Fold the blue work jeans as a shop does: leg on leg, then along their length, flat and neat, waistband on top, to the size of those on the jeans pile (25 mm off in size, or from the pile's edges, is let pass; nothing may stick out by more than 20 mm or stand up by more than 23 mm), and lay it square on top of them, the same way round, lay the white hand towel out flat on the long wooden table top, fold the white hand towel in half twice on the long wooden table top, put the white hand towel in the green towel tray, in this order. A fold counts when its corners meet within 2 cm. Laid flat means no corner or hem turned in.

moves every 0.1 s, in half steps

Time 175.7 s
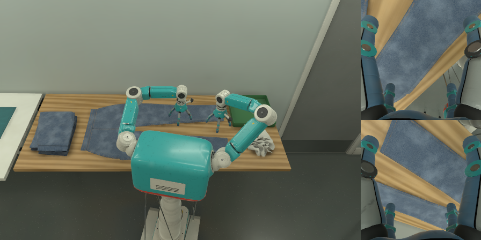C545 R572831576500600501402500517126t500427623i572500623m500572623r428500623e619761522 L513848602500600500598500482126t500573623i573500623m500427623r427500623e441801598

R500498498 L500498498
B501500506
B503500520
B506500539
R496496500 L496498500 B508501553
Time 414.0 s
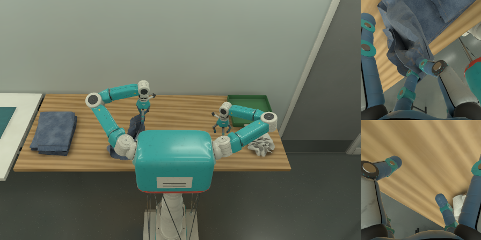C545 R585873597500600500600500503070t500458623i595500610m500542623r408500613e641805553 L456831587494600499600506503000t500500623i576500622m500493628r425500622e389792570

R510498503 L568526501501500506500
R510498503 L566526501501500506500
R510496503 L564528499501500506500
R508498503 L564530499500500504500e564502532
R509498505 L564534499500500504500
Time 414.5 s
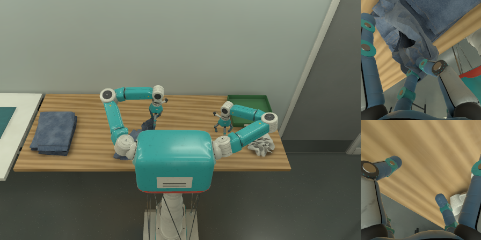C545 R587873598500600500600500503070t500458623i595500610m500542623r408500613e642805552 L473839587488599499599512503000t500500623i576500622m500493628r425500622e406793581

R511498505 L562538502500500504500
R510498503 L561542502501500506500
R508498503 L558546500
R509496505 L558546500500500504500
R508496503 L556548500501500506500
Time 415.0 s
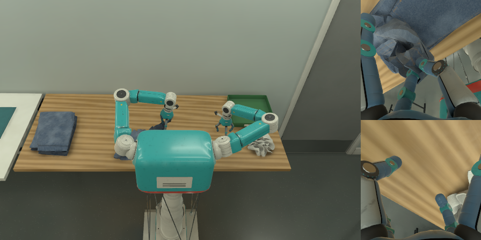C545 R590873600500600500600500503070t500458623i595500610m500542623r408500613e642805552 L489852588483599499599517503000t500500623i576500622m500493628r425500622e424798588

R508498503 L556550500501500506500
R508498501 L554550498500500504500
R508496501 L552548499500500504500
R508496499 L550548501
R508498499 L548548501
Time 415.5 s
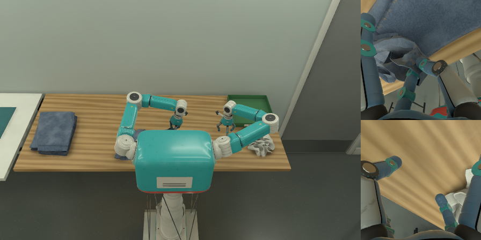C545 R592873601500600500600500503070t500458623i595500610m500542623r408500613e643805551 L504866588480598499598520503000t500500622i576500622m500493628r425500622e441805590

R508498499 L544548499
R508498499 L542546500
R508496499 L542548500
R506496497 L542550500
R504498498 L542552500
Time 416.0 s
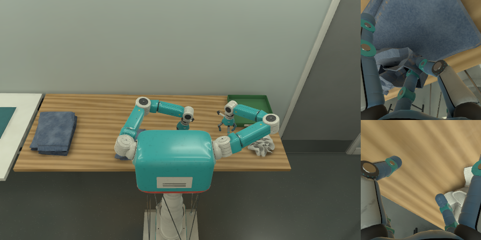C545 R594873601500600500600500503070t500458623i595500610m500542623r408500613e643805549 L515880588480598499598520503000t500500622i576500622m500492628r425500622e454814589

R502498498 L538552500
L536552500
L530546499
L524538499
L518526498
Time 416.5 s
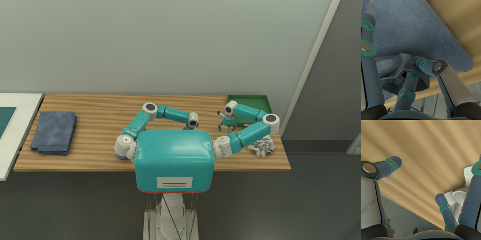C545 R594873601500600500600500503070t500458623i595500610m500542623r408500613e643805549 L523893589480598499598520503000t500500623i576500622m500492628r425500622e464822585

L512516499
L506506499
hold
hold
hold
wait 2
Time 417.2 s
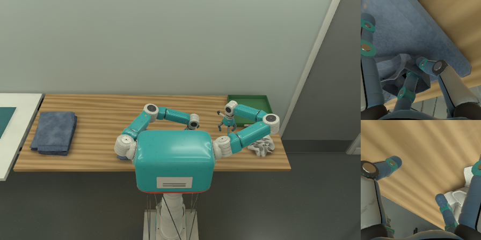C545 R594873601500600500600500503070t500458623i595500610m500542623r408500613e643804549 L524895589480598500598520503000t500500623i576500622m500493628r425500622e465824585

hold
hold
L502500498500500498500
L504502498501500492500
L504506498501500486500
L506508497500500482500
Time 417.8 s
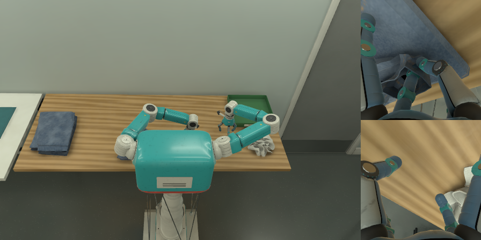C545 R594873601500600500600500503070t500458623i595500610m500542623r408500613e643804549 L525896588485599500599515503000t500500623i576500622m500493628r425500622e463825585

L506510499500500482500
L506508497500502482500
L504506498501500486500
L504504498501500490500
hold
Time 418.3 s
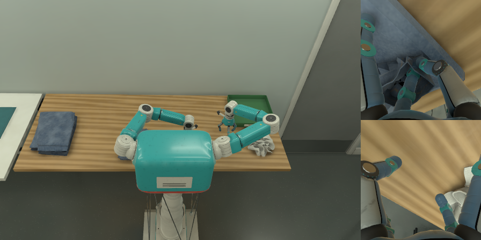C545 R594873601500600500600500503070t500458623i595500610m500542623r408500613e643805549 L526899588499600500600501503000t500500623i576500622m500493628r425500622e457827587

hold
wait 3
Lt500470472m500552446
Lt500484485i506500497m500539468r494500497
Lt500507497i512500493m500515486r488500494
Lt500528501i516500489m500487494r485500491
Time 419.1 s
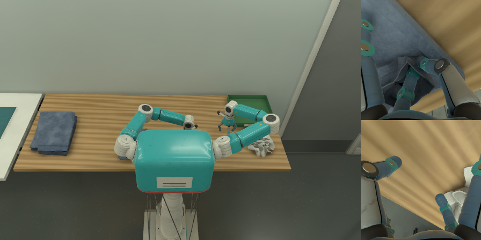C545 R594873601500600500600500503070t500458623i595500610m500542623r408500613e643804549 L526899588500600500600500502000t500502621i581500619m500493627r419500620e457827587

Lt500527501i514500490m500472494r489500493
Lt500528501i510500493m500467496r494500495
Lt500511500m500477498
Lt500503501i503500498m500493501
Lm500501502r496500497
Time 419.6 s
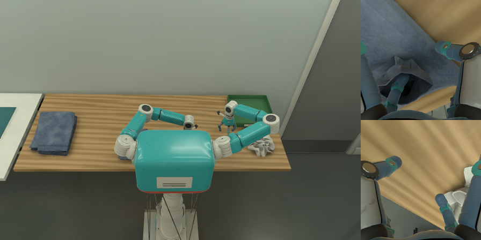C545 R594873601500600500600500503070t500458623i595500610m500542623r408500613e643804549 L527899588500600500600500502055t500533623i596500609m500465621r411500614e457827587

Lt500498500
Lm500503501
Lr497500497
Lr497500497
Lr497500497
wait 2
L500498498500500498500
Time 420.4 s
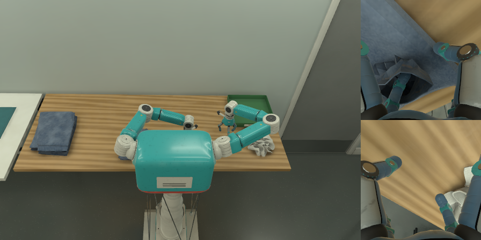C545 R594873601500600500600500503070t500458623i595500610m500542623r408500613e643805549 L526899588500600500600500502049t500531623i595500609m500468623r407500612e457827587

L500498498499500494500
L502498500501500488500
L504498500500500482500
L510496499501500476500
L518496496501500474500
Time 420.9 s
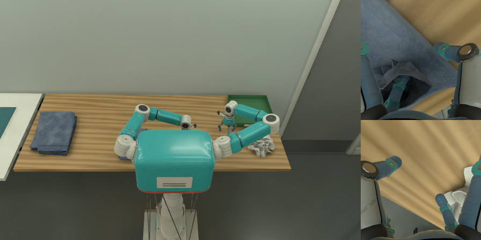C545 R594873601500600500600500503070t500458623i595500610m500542623r408500613e643805549 L527899588510599500599490502049t500531623i595500609m500468623r407500612e451829588

L532492495501500472500
L545486491501500472500
L561478488500500480500
L567468487501500488500
L541450492501500494500
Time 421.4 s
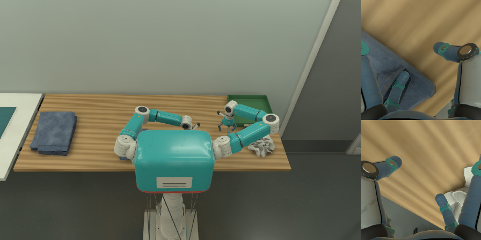C545 R594873601500600500600500503070t500458623i595500610m500542623r408500613e643805549 L539895586532595500595468503053t500531623i595500609m500465624r407500612e453832588

L504436498
L472426505
L456426505
L450440505500500502500
L446454504499500506500
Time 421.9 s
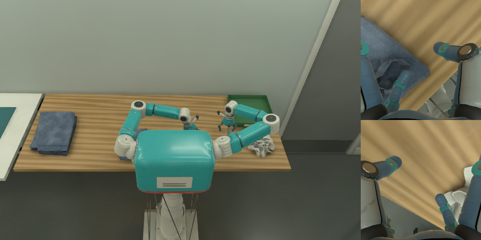C545 R594873601500600500600500503070t500458623i595500610m500542623r408500613e643804549 L535877587533594501594467502050t500531623i595500609m500468623r407500612e445822590

L438460504499500508500
L432464505499500508500
L424466506499500508500
L420468506499500508500
L416472507501500508500
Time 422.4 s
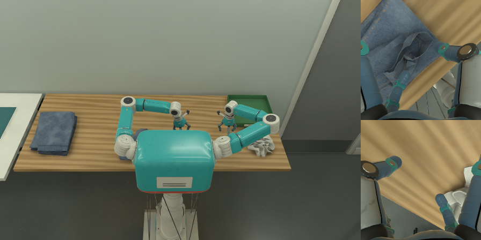C545 R594873601500600500600500503070t500458623i595500610m500542623r408500613e643805549 L516868589527596500596473503050t500531623i595500609m500468623r407500612e430815591

L414476505501500510500
L412480503499500510500
L412484501499500508500
L413488499499500508500
L417490499499500508500
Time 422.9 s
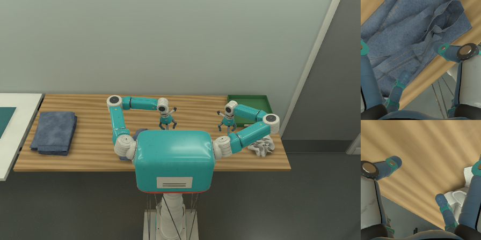C545 R594873601500600500600500503070t500458623i595500610m500542623r408500613e643805549 L492864590519598501598481503050t500531623i595500609m500468623r407500612e410811587

L419494496499500508500
L419498496
L421498496501500506500
L419498494499500506500
L421498494499500506500
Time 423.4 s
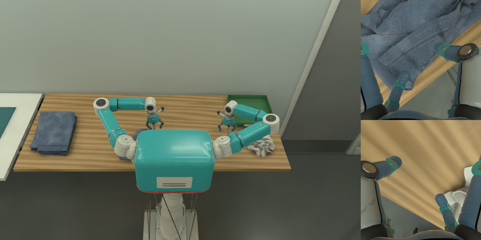C545 R594873601500600500600500503070t500458623i595500610m500542623r408500613e643804549 L470863590514599500599486503050t500531623i595500609m500468623r407500612e392809578

L419498496501500506500e443490454
L419498496501500506500e444486449
L421498494499500506500
L421500492499500506500
L419500492501500506500
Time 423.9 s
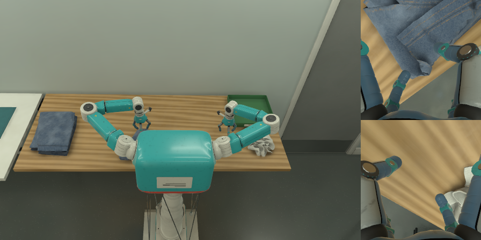C545 R594873601500600500600500503070t500458623i595500610m500542623r408500613e643805549 L449864589509600500600491503050t500531623i595500609m500468623r407500612e376807564

L417500493501500506500
L419500492499500506500
L419500492499500506500
L417502493499500506500
L419504490501500506500
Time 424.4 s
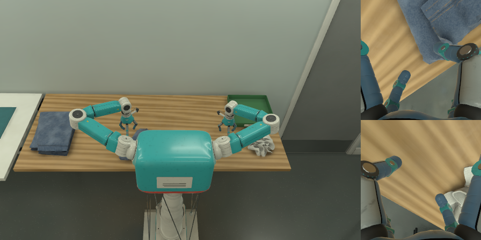C545 R594873601500600500600500503070t500458623i595500610m500542623r408500613e643805549 L426864588504600500600496503050t500531623i595500609m500468623r407500612e365805547

L427502490501500506500
L439502490
R502498500 L449502493498500504500
L463500496
L477500496500500502500
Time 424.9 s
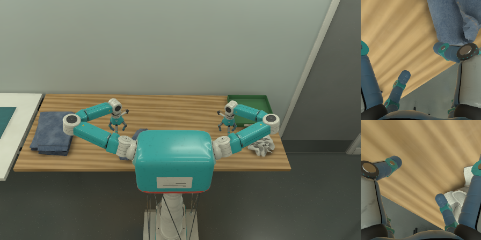C545 R594873601500600500600500503070t500458623i595500610m500542623r408500613e643805549 L411866586500600499600500503050t500531623i595500609m500468623r407500612e361802535

L490498497
hold
hold
hold
R490498499500504500500t500505500i502500498m500495500r495500496
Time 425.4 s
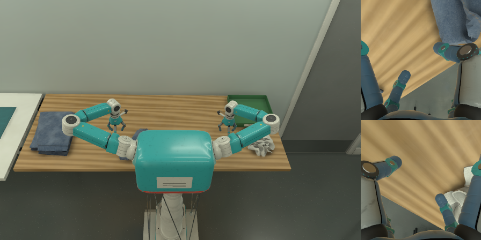C545 R594873601500600500600500502070t500458623i595500610m500542623r408500613e643805549 L409866586500600500600500503050t500531623i595500609m500468623r407500612e361802534

R476498501500508500500
R458496502498514498500t500505500m500495500
R444496504496520498500t500506500i502500498m500495500
R428498503494526497500t500505500m500495500
R418500503494532497500t500501500m500499500e453510569
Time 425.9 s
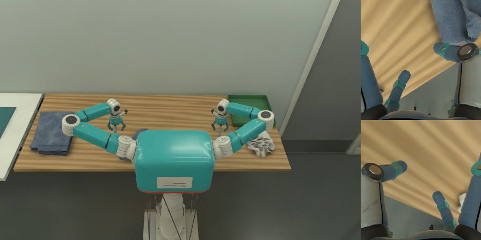C545 R580873602502600496599498484054t500467623i594500611m500534623r404500609e638807559 L409866586500600500600500503050t500531623i595500609m500468623r407500612e361802534

R414498503494534497500t500508498i501500499m500489498r501500500e449508568
R416498501494532497500t500501500i502500498m500498500r500500499e444510564
R415500499494532497500t500507498i502500499m500491498r501500500e442512560 L500498498
R415500499494534497500t500498501i503500497m500502501r498500498e438510557
R417500499494534497500r498500498
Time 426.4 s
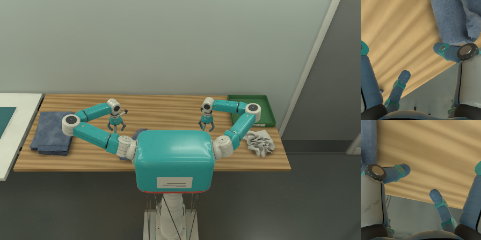C545 R556874602502599489589493455044t500471623i595500610m500529623r408500612e623810577 L409866586500600500600500503050t500531623i595500609m500468623r407500612e361802534

R419500498494532497500m500504501r496500496
R419500498494532497500t500498500
R421500498496534496500
R421502496496534496500
R421502496495532494500
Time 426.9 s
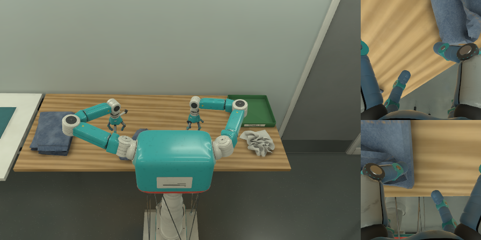C545 R537874602501599483573487433050t500468623i596500608m500531623r408500612e605812588 L409866586500600500600500503050t500531623i595500609m500468623r407500612e361802533

R423504494493532493500
R425506492493532493500
R425508492495532492500
R425510490495532492500
R426512488495532490500
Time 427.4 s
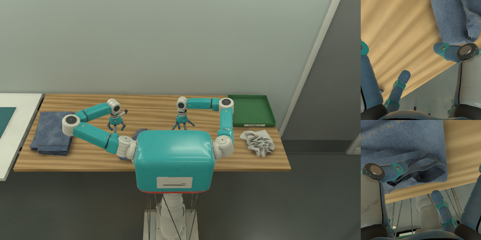C545 R514877600502597475546477414050t500468623i596500608m500532623r408500612e585815594 L409866586500600500600500503050t500531623i595500609m500468623r407500612e361802533

R428514485495532490500
R430516485495532492500
R430518485495530492500
R432518483495530492500
R438518482495528492500
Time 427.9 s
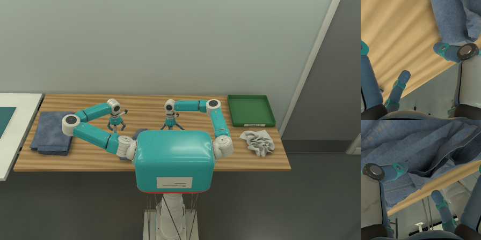C545 R495882596502595469517469406050t500468623i596500608m500532623r408500612e565819594 L409866586500600500600500503050t500531623i595500609m500468623r407500612e361802533

R448514485495524494500
R461512488498520496500
R473508491498514496500
R481504494498510498500
hold
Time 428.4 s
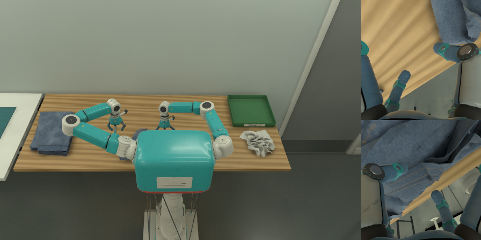C545 R487885593501594466502466406050t500468623i596500608m500532623r408500612e555822593 L409866586500600500600500503050t500531623i595500609m500468623r407500612e361802533

R498498498
hold
hold
R504500496
R506502495
R512506495
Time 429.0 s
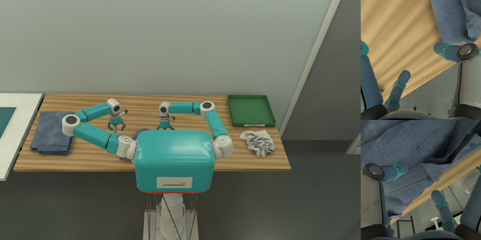C545 R487886593501594466502466406050t500468623i596500608m500532623r408500612e556823593 L409866586500600500600500503050t500531623i595500609m500468623r407500612e361802533

R515510492
R517512488
R519514486
R516514484
R514514484
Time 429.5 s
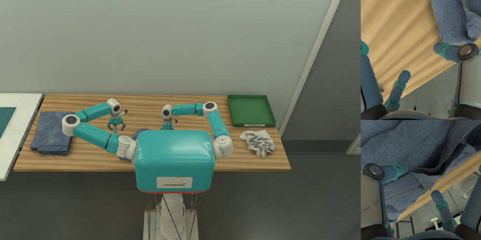C545 R491890590501594466502466406050t500468623i596500608m500532623r408500612e561824594 L409866586500600500600500503050t500531623i595500609m500468623r407500612e361802533

R510516483
R506516481
R502514480
R502514478
R501512476
